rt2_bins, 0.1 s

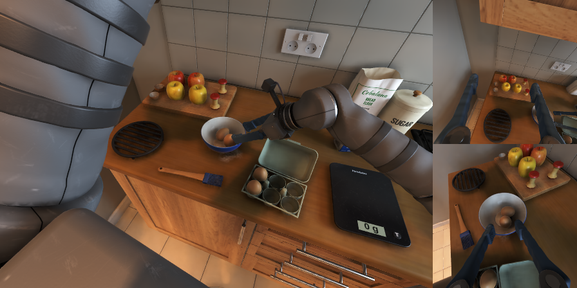R 519 170 1000, 13 69 -71, 99 -14 5, 49. L 391 538 1343, 89 17 -43, 19 -98 1, 124. Camera 90 37 1426, 60 32 -73, 47 -88 0

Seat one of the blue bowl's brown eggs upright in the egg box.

0 128 130 126 128 128 128 155 128 128 128 128 128 128 0
